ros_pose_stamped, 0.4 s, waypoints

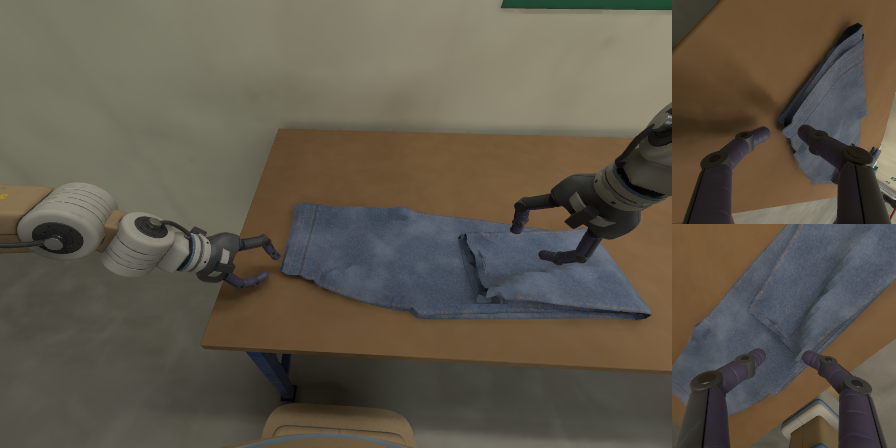R 399 -305 961, 25 5 -97, -74 -63 -22, 39, tips 0 -28 146, 0 28 147. L 398 161 844, 38 -51 -77, 62 -48 62, 29, tips 0 23 146, 0 -23 147. Base. Head 3 49. Camera 103 5 1319, 66 4 -75, 6 -100 0
right_pose: {position: {x: 0.3987, y: -0.3050, z: 0.9610}, orientation: {x: -0.898, y: 0.421, z: -0.103, w: 0.075}}
right_gripper: {position: 0.0395}
right_thumb: {thumb_x: 0.0000, thumb_y: -0.0282, thumb_z: 0.1464}
right_index: {index_x: 0.0000, index_y: 0.0279, index_z: 0.1470}
left_pose: {position: {x: 0.3980, y: 0.1608, z: 0.8439}, orientation: {x: 0.856, y: 0.389, z: 0.071, w: 0.332}}
left_gripper: {position: 0.0295}
left_thumb: {thumb_x: 0.0000, thumb_y: 0.0233, thumb_z: 0.1463}
left_index: {index_x: 0.0000, index_y: -0.0227, index_z: 0.1465}
base: {forward: 0.0000, left: 0.0000, turn_left: 0.000}
head: {pan: 0.058, tilt: 0.848}

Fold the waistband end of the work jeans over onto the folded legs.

right_pose: {position: {x: 0.3988, y: -0.3052, z: 0.9610}, orientation: {x: -0.898, y: 0.421, z: -0.103, w: 0.075}}
right_gripper: {position: 0.0394}
right_thumb: {thumb_x: 0.0000, thumb_y: -0.0283, thumb_z: 0.1463}
right_index: {index_x: 0.0000, index_y: 0.0280, index_z: 0.1470}
left_pose: {position: {x: 0.3972, y: 0.1683, z: 0.8646}, orientation: {x: 0.725, y: 0.592, z: 0.042, w: 0.349}}
left_gripper: {position: 0.0292}
left_thumb: {thumb_x: 0.0000, thumb_y: 0.0231, thumb_z: 0.1462}
left_index: {index_x: 0.0000, index_y: -0.0227, index_z: 0.1472}
base: {forward: -0.0001, left: 0.0001, turn_left: 0.000}
